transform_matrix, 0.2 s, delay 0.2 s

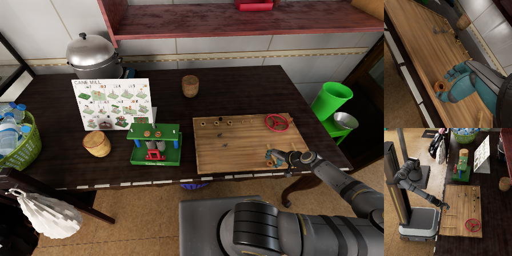R 363 -265 787, 0 0 -100, 93 36 0, 37, tips 13 15 104, 18 64 105, 4 64 105. Base. Camera 14 152 1544, 61 -4 -79, -7 -100 0
matrix: -0.360 0.933 0.004 0.363 0.933 0.360 -0.001 -0.265 -0.003 0.004 -1.000 0.787; gripper: 0.037; thumb: 0.013 0.015 0.104; index: 0.018 0.064 0.105; middle: 0.004 0.064 0.105
base: 0.000 0.000 0.000

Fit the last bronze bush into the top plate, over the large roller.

matrix: -0.361 0.933 0.007 0.365 0.933 0.361 -0.003 -0.264 -0.005 0.006 -1.000 0.772; gripper: 0.036; index: 0.018 0.064 0.106
